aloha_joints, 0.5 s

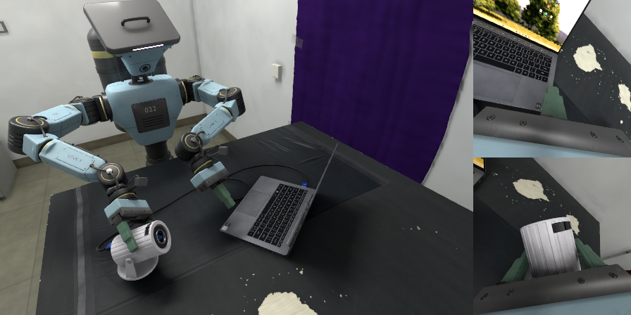R joints 104 31 -120 84 37 -35 35, 698 -167 110, 86 14 -49, 47 -58 66, 82. L joints 95 10 -100 69 49 -77 107, 668 83 106, 70 27 -66, 54 -81 24, 0. Torso joints 104. Camera 1222 -149 634, -77 37 -53, 46 89 -6
[1.660, 0.166, -1.749, 1.198, 0.861, -1.352, 1.863, 0.00, 1.813, 0.538, -2.089, 1.458, 0.650, -0.612, 0.608, 0.74, 0.104]

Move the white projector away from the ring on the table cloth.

[1.660, 0.167, -1.749, 1.202, 0.860, -1.353, 1.865, 0.00, 1.720, 0.323, -2.132, 0.973, 0.941, -0.421, 0.349, 0.65, 0.104]
